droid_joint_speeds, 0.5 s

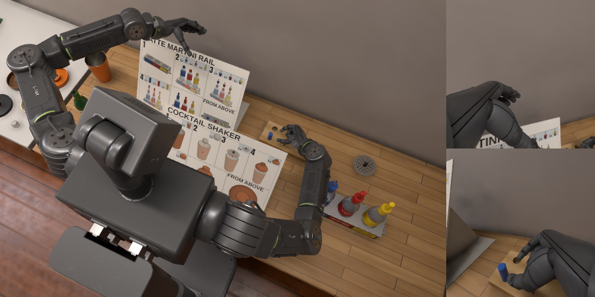R joints 17 31 -21 72 88 -44 -7, 544 -194 79, -6 74 -67, 100 7 0, 16, tips 13 20 105, 13 59 105, 5 36 62, -8 34 56, -18 33 50. L joints 76 60 -77 102 90 -33 55, 583 148 375, 0 -76 -65, -100 0 0, 81, tips 13 10 103, 18 -89 104, 3 -90 105, -11 -90 102, -23 -88 86. Torso joints 852. Base. Camera -84 -248 1243, 38 17 -91, 41 -91 0

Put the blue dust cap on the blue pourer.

[0.00, -0.12, -0.05, -0.08, -0.06, 0.07, -0.04, 0.81, 0.000, 0.000, 0.000, 0.000, 0.000, 0.000, 0.000, 0.000, 0.000, 0.000, 0.000, 0.000, 0.000, 0.000, 0.000, 0.00, 0.00, 0.00, 0.00, 0.00, 0.00, 0.00, 0.00, 0.000, 0.000, 0.000, 0.000, 0.000, 0.000, 0.000, 0.000, 0.000, 0.000, 0.000, 0.000, 0.000, 0.000, 0.000, 0.000, 0.000, 0.000, 0.000]
